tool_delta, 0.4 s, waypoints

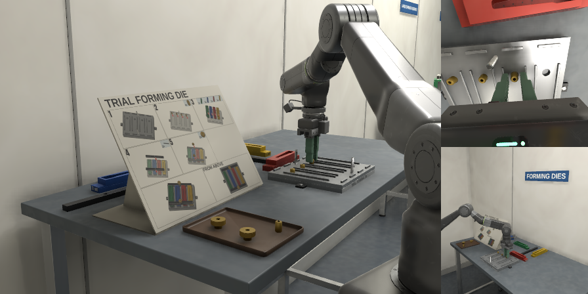R 273 314 1332, 0 100 0, 59 0 80, 20. Base. Camera 358, 0 21 98, 100 0 0

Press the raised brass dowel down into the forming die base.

R500500494500500500507 B500500500
